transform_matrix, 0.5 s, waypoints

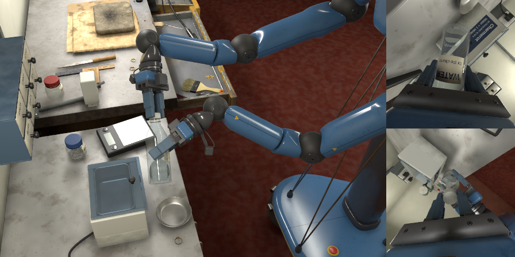R 754 -27 1029, 7 79 -61, -69 -40 -60, 32. L 773 65 956, 88 31 -36, 12 59 80, 63. Camera 842 880 1854, -16 -70 -70, -98 22 0
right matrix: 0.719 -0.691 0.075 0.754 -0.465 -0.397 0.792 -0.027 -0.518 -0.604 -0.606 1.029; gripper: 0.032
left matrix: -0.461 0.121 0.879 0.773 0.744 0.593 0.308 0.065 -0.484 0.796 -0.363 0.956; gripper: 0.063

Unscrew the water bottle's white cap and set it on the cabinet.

right matrix: 0.974 -0.214 0.068 0.754 -0.184 -0.584 0.791 -0.033 -0.130 -0.783 -0.608 1.033; gripper: 0.025
left matrix: -0.458 0.113 0.882 0.773 0.740 0.598 0.308 0.066 -0.493 0.793 -0.357 0.957; gripper: 0.058
